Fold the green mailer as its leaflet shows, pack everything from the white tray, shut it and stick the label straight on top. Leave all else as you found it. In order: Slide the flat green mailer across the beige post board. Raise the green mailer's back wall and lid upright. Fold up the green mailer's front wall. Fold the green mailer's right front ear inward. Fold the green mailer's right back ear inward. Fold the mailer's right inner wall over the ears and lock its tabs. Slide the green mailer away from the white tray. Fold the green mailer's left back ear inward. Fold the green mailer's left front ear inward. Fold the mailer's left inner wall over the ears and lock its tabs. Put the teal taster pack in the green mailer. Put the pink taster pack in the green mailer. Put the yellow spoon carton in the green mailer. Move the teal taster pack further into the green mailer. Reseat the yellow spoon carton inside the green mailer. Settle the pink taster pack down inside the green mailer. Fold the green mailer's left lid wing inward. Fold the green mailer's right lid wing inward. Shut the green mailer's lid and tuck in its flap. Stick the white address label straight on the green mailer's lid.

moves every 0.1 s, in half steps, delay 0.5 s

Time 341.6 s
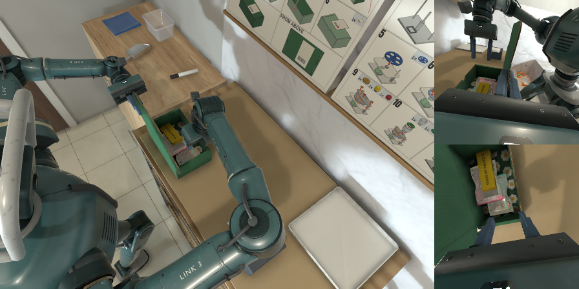C558 R488673357483597518583504556052e521612276 L446659376556507417417503444002e347638396

R496556499
R500544500
R499532502
R493516509506500502500
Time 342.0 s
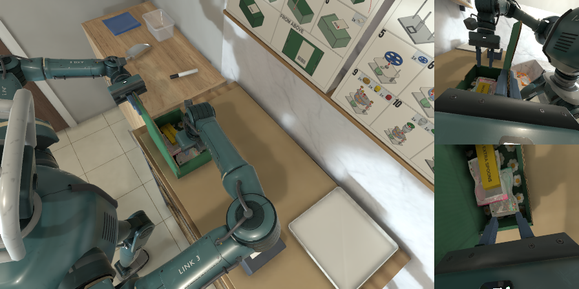C558 R483683356485598513583505556036e519615280 L446659376556507417417503444002e347638396

R487504517509500505500
R484498520509502507500
R484498520509502507500
R484498520510500507500
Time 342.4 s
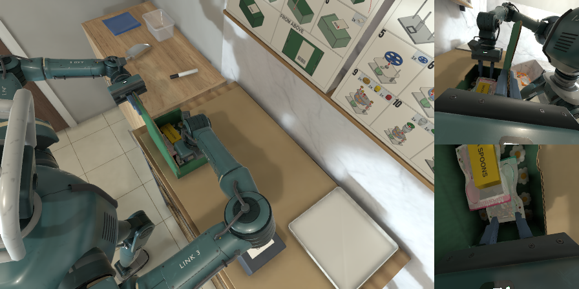C558 R482695355486598511583506556036e519621282 L446659376556507417417503444002e347638396

R484498520510500507500
R486498521510500507500
R486500521509500507500
R490500512505500504500
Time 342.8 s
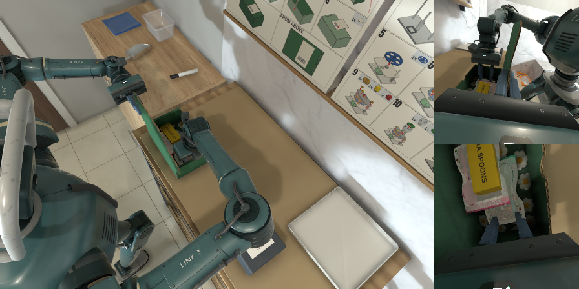C558 R480697358483597516583505555036e519623283 L446659376556507417417503444002e347638396

hold
R499500502
hold
hold
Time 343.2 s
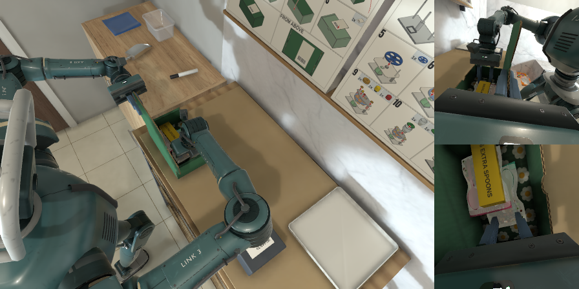C558 R476696363478595523583505556036e519625284 L446659376556507417417503444002e347638396

hold
hold
hold
hold
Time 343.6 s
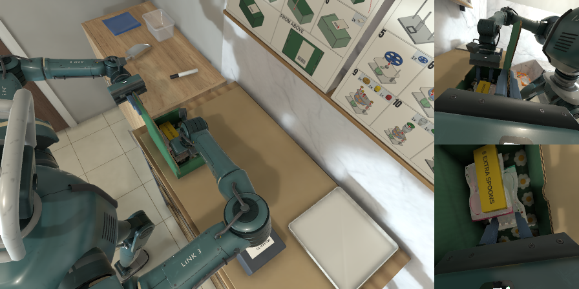C558 R475696364477594525583505556036e518626284 L446659376556507417417503444002e347638396

hold
hold
hold
hold
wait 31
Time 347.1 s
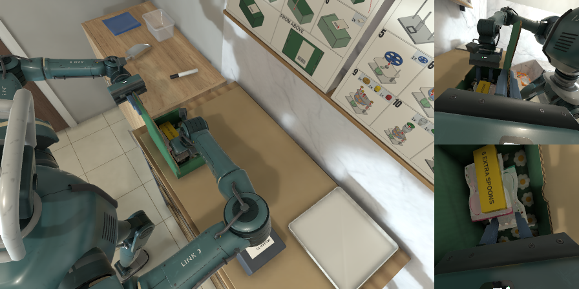C558 R475696364477594525583505556036e518626284 L446659376556507417417503444002e347638396

hold
hold
hold
hold
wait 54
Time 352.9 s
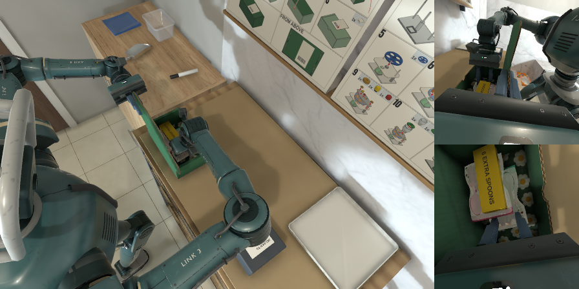C558 R475696364477594525583505556036e518626284 L446659376556507417417503444002e347638396

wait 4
R496500505
R493496509
R501478498
R508454486502500501508e510468480
R510428488
R501418502496500499512
R479440531488500492500
R456476558479498486504
R446498572474498482500
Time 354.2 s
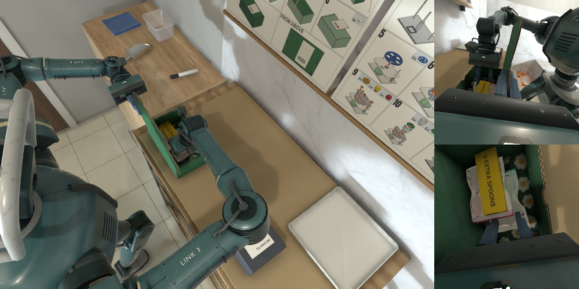C558 R474696365477594525583506556036e518625284 L446659376556507417417503444002e347638396

R448508566474498482500
R466506540484500489500
hold
hold
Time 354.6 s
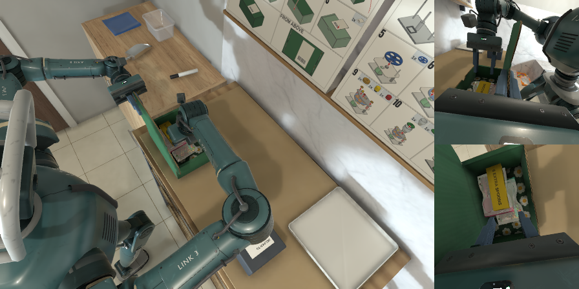C558 R474680366479595522583505555050e516617285 L446659376556507417417503444002e347638396

hold
hold
hold
hold
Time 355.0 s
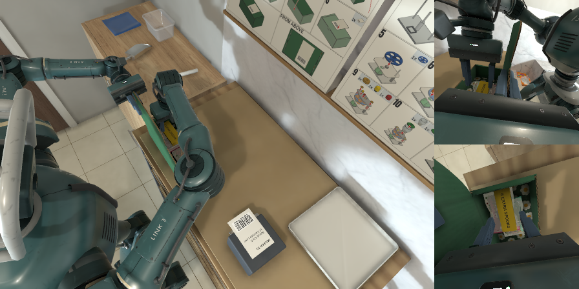C558 R464680378489599506583506556054e494618305 L446659376556507417417503444002e347638396

R512514479496500499500
R524528459495500496500
R523536465497500497500
R512536480
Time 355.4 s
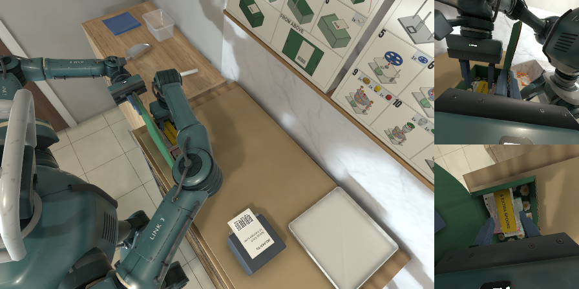C558 R464680379490599506583505555054e494618305 L446659376556507417417503444002e347638396

R504536493498500499500
R501532498
R500520500
R500506500
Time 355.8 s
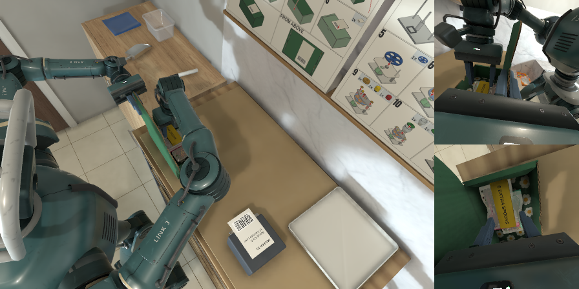C558 R467684374491600504583505555054e497618302 L446659376556507417417503444002e347638396

hold
R500498500500500500497
hold
R500500500500500500497
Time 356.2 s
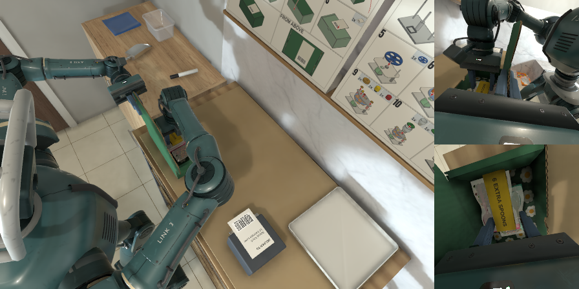C558 R468691372492600503583506555054e500621302 L446659376556507417417503444002e347638396

hold
R500500500500500500497
hold
R500500500500500500497
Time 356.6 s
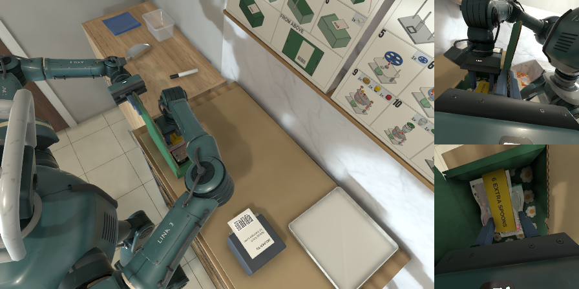C558 R468691372492600503583505555051e500622302 L446659376556507417417503444002e347638396

hold
R500500500500500500497
hold
hold
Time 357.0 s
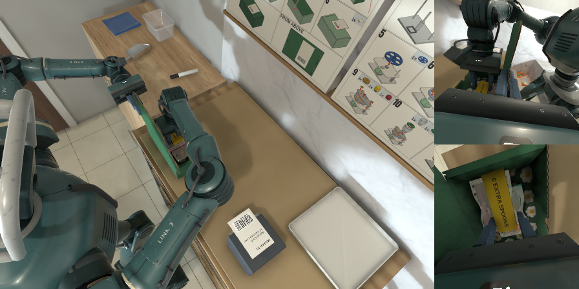C558 R468691372492600503583505555045e500622302 L446659376556507417417503444002e347638396

hold
R503500497512500508500
R505500495523500515500
R506502493526502518500
R501508496526502518500
R501512498518502511500
R505510497509500507500
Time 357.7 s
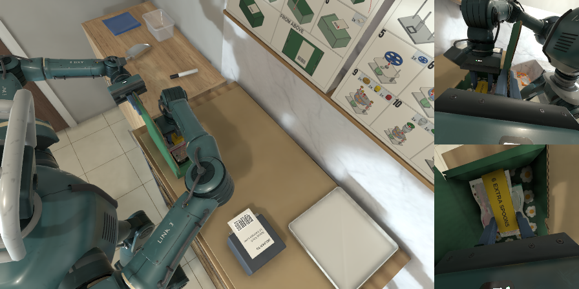C558 R468691372492600503583505555041e500622302 L446659376556507417417503444002e347638396

R510506493
R516504486e513494485
R520502483
R520502483
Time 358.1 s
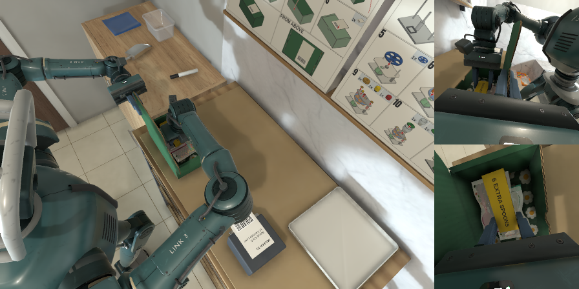C558 R469692371480596521583505556040e511623293 L446659376556507417417503444002e347638396

R511502491500500500497
hold
hold
hold
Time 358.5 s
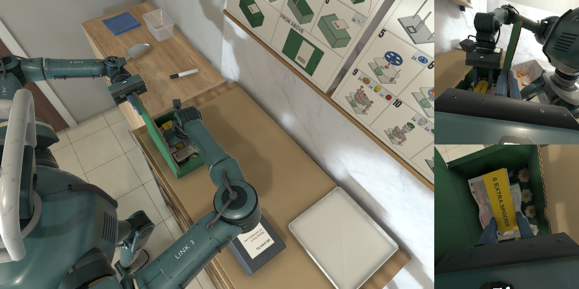C558 R471693369477594524583506556040e514624289 L446659376556507417417503444002e347638396

hold
hold
hold
hold
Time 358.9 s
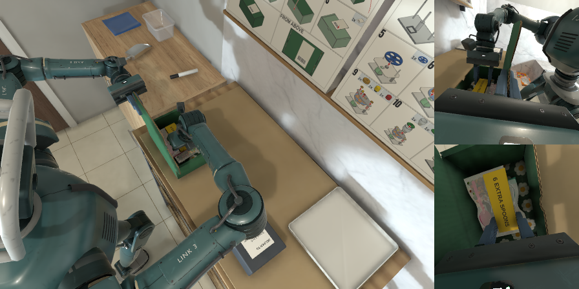C558 R474693367477594524583506556039e516624287 L446659376556507417417503444002e347638396

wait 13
R506502493499500498500
R514504487497500497500
R519506485
R520506483
R518504482
R517504484
hold
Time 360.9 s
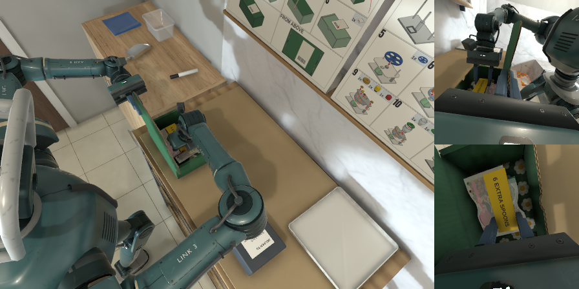C558 R474693367478595524583505556039e516623287 L446659376556507417417503444002e347638396

hold
hold
hold
hold
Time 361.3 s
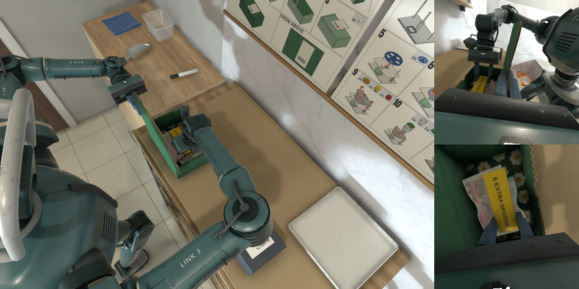C558 R478694363478595523583506556039e518623284 L446659376556507417417503444002e347638396

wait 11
R492504506
R483504516
R477504523
R474504524
R474504524
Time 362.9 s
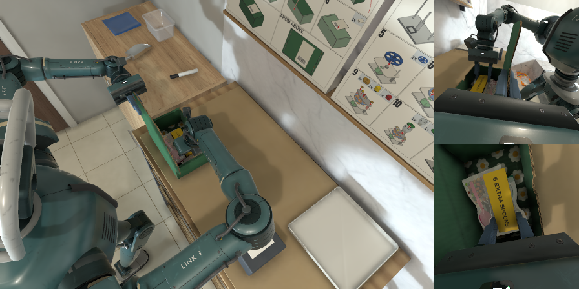C558 R479694363478595523583506556039e519623282 L446659376556507417417503444002e347638396

R475504522
R484504514
hold
hold
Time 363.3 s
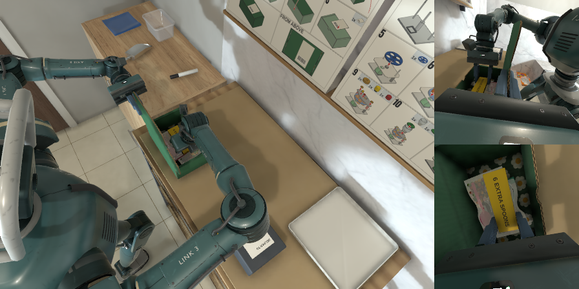C558 R475694366478595523583505556039e517624285 L446659376556507417417503444002e347638396

hold
hold
hold
hold
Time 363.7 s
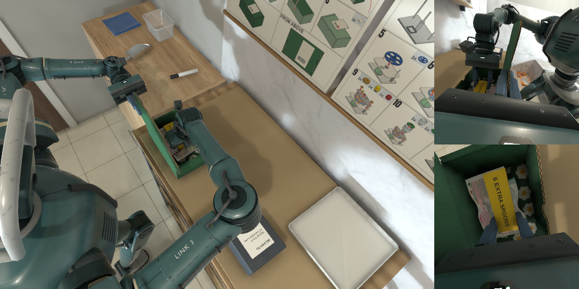C558 R472694369478595523583505556039e514624290 L446659376556507417417503444002e347638396

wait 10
R498498501502500494500
R500494500503500488500
R505496491
R511500482
R518502480
R516500480
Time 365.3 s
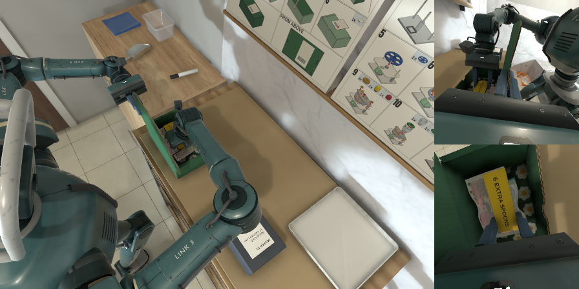C558 R472694369478595523583505556039e514624290 L446659376556507417417503444002e347638396

R510500488
hold
R500502500
hold
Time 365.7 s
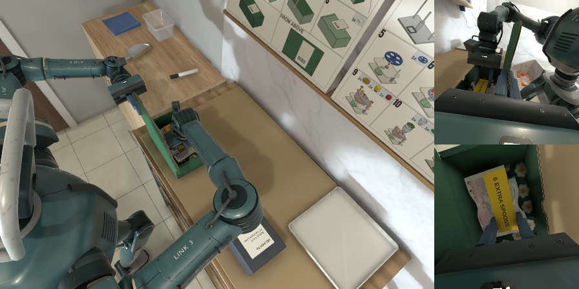C558 R473693367483595525583500556039e514621288 L446659376556507417417503444002e347638396

hold
hold
hold
hold
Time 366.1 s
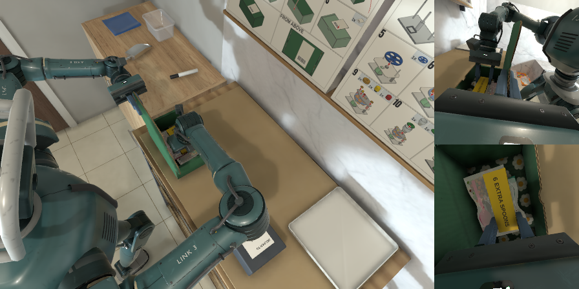C558 R475693365483595525583500556039e516621286 L446659376556507417417503444002e347638396

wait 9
R499504502498500506500
R500508506497500510500
R496508513498500508500
R490504522
R485504529
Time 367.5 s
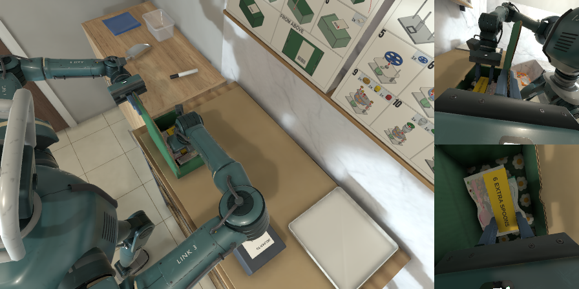C558 R475693365483595524583500556039e516621286 L446659376556507417417503444002e347638396

R485502529
R489490518497500497500
R495480505491500493500
R488480499486498490500
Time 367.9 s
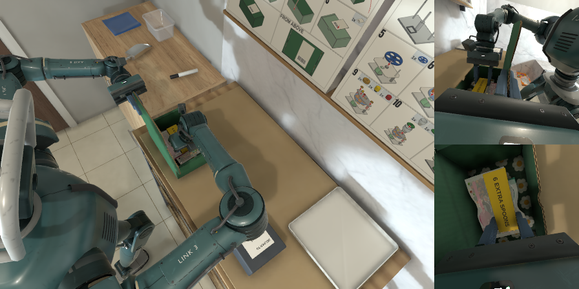C558 R475694367478595523583506556039e516624286 L446659376556507417417503444002e347638396

R482486497481498486500
R482496499479498486500
R488502499482500489500
R494502498491500493500
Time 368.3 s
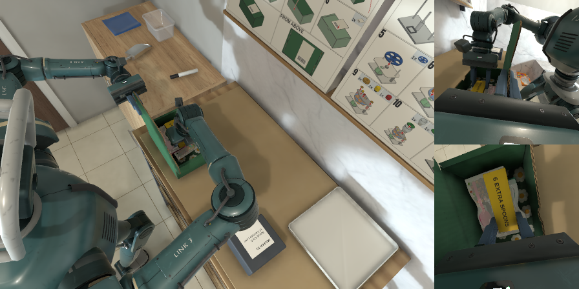C558 R472693371479596521583506555039e513624291 L446659376556507417417503444002e347638396

hold
hold
hold
hold
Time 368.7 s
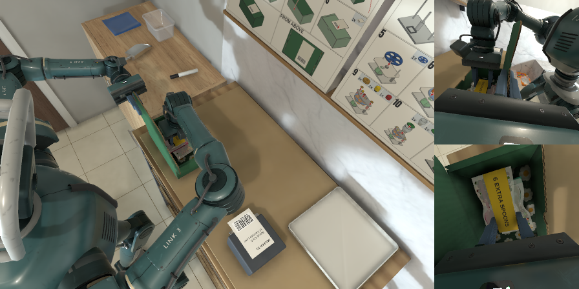C558 R469690371487599509583505556039e505621297 L446659376556507417417503444002e347638396

hold
R500500500498500499509
hold
R500500500500500500500
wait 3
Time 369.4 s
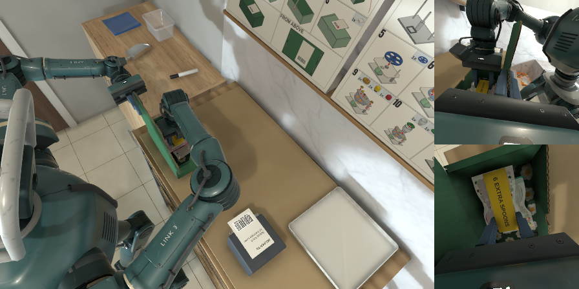C558 R469691370490599506583505556039e503621299 L446659376556507417417503444002e347638396

R500496500500500500510
R500490500
R495486505499500502515
R480492517496500505500
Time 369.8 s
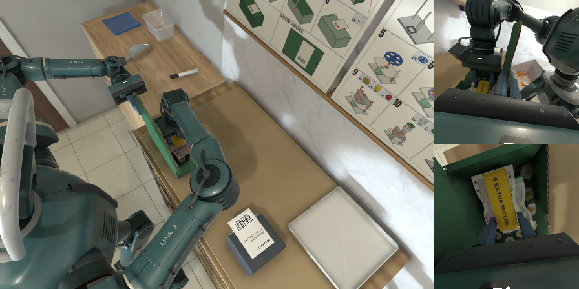C558 R469691370490599505583505556048e502621300 L446659376556507417417503444002e347638396

R472500525494500507510
R472506525494500507500
R480508519496500505500
R491506510497500503500
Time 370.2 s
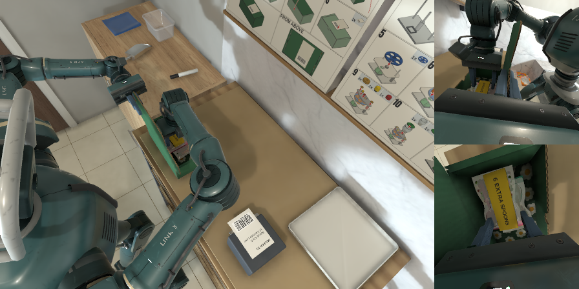C558 R469690370490599505583505556058e502620299 L446659376556507417417503444002e347638396

hold
hold
hold
R500500500
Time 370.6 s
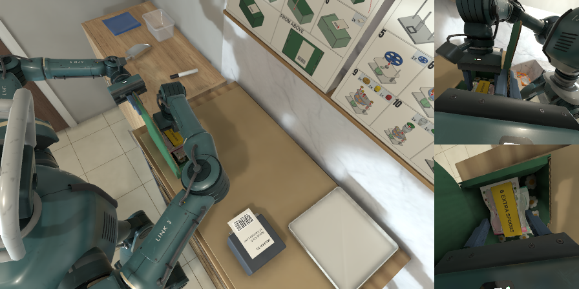C558 R465689374487599502583510555077e497623304 L446659376556507417417503444002e347638396

R500502500
R500514500502500499500
R501528502505500497497
R501532502505500497500
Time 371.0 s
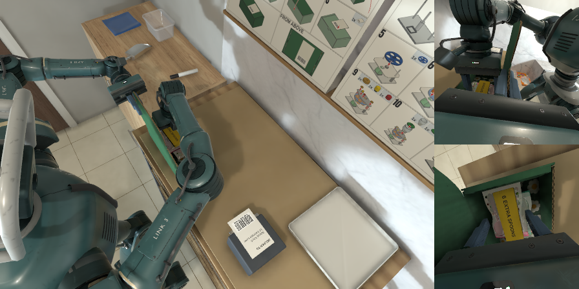C558 R463690376485599500582513555077e495624305 L446659376556507417417503444002e347638396

R502526501505500497500
R502514501
hold
R500502500
R498502499500500500497
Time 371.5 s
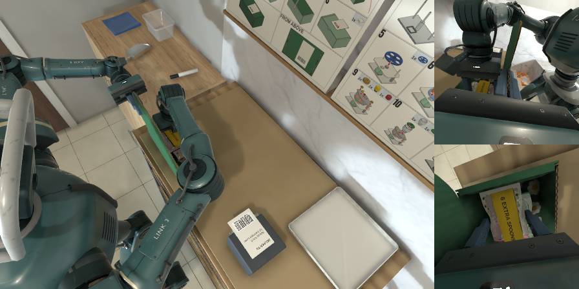C558 R463694376486599502583510555074e495625305 L446659376556507417417503444002e347638396

hold
R500502500
R500502500499500502491
hold
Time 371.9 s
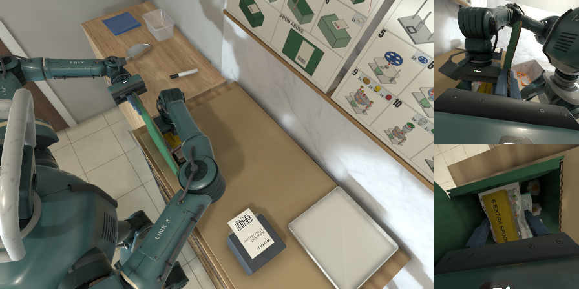C558 R463696376487599504583508556074e496627305 L446659376556507417417503444002e347638396

hold
R500502500500500500497
hold
hold
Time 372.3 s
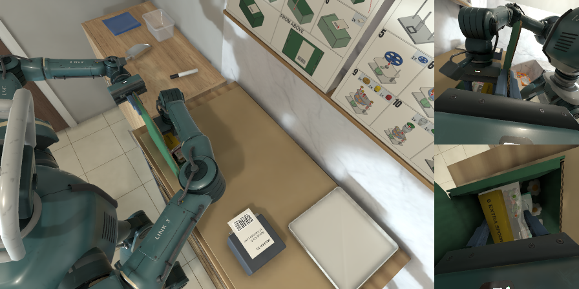C558 R463696376487599504583508556067e496626305 L446659376556507417417503444002e347638396

R498502499498500499497
hold
hold
hold
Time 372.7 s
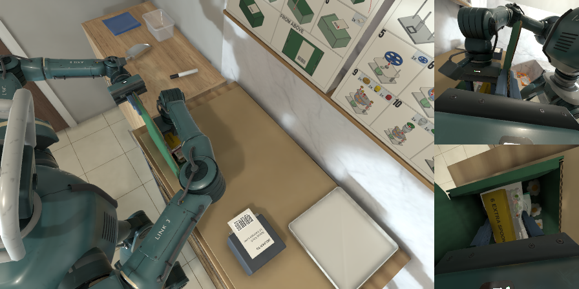C558 R463696377487599504583508555061e496627305 L446659376556507417417503444002e347638396

hold
R501496498503500503500
R501488498507500506500
R500484500507500506500
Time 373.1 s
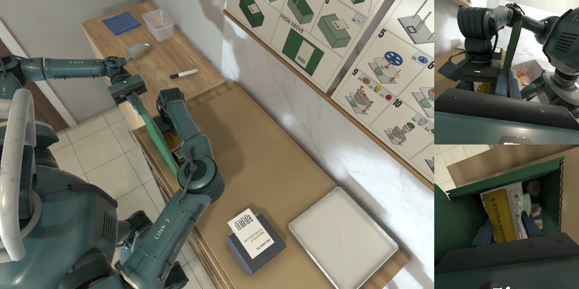C558 R463696377487599504583508555058e495627305 L446659376556507417417503444002e347638396

R500484500507500504500
R500488500505500504500
hold
hold
hold
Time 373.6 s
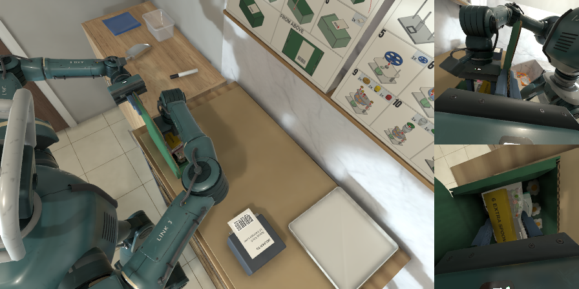C558 R463695376485599507583509556058e497626304 L446659376556507417417503444002e347638396

hold
hold
R498502499
hold
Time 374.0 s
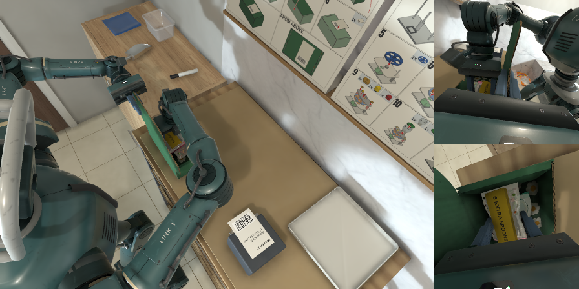C558 R463693376483598510583509556058e500625302 L446659376556507417417503444002e347638396

hold
hold
hold
hold
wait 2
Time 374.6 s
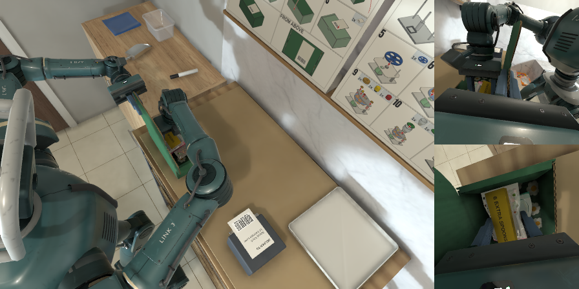C558 R463693376483598509582509556058e500625302 L446659376556507417417503444002e347638396

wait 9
R500508500504500495500
R501514498506500493500
R505510491504500495500
R510504486501500498497
R513500483500500500509
R514500481
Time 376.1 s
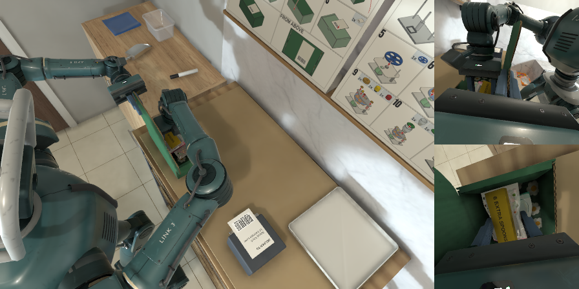C558 R463693376483598510583509556058e500625302 L446659376556507417417503444002e347638396

R512500480
R513500483
R510500488
hold
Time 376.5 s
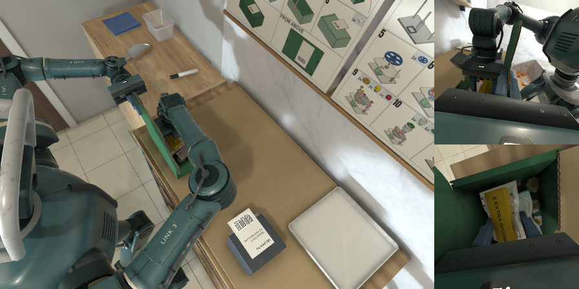C558 R464695374486598512583505556055e501624301 L446659376556507417417503444002e347638396

hold
hold
hold
hold
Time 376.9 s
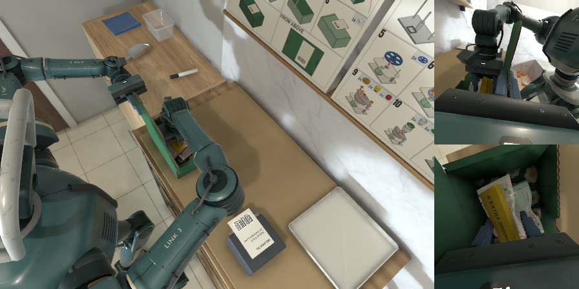C558 R467695370486598512583505556057e505623298 L446659376556507417417503444002e347638396

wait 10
R500498500501500498509
R500492500
R499474502
R504456501499500502495
R515440500500500500500
R526434497501502498483
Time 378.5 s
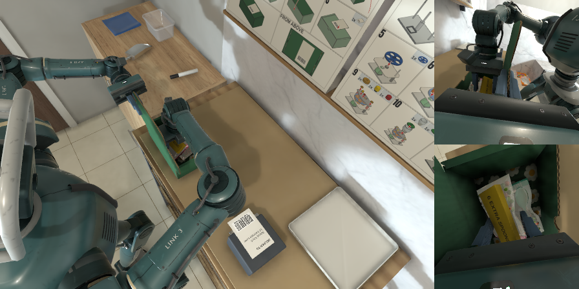C558 R467695370486598512583505556057e506623297 L446659376556507417417503444002e347638396

R536456498
R542484498503500497478
R546500499
R544502498503500497500
